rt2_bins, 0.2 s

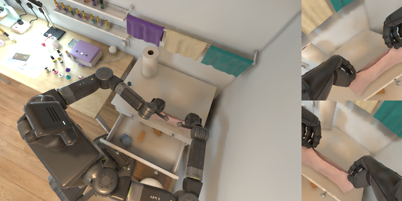R 538 -304 449, -4 13 -99, 91 42 2, 1, tips 17 42 123, 21 59 126, 3 58 125, -12 53 122, -28 54 110. L 481 -135 449, 6 -13 -99, -97 -23 -3, 0, tips 17 -45 122, 22 -59 126, 4 -56 125, -12 -51 122, -28 -53 109. Base. Camera 148 -302 1397, 33 25 -91, 69 -73 5

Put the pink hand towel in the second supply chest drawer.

0 107 120 127 129 126 128 255 128 128 128 128 128 128 128 128 128 128 128 128 128 128 128 108 120 127 128 127 125 255 128 128 128 128 128 128 128 128 128 128 128 128 128 128 128 128 128 128
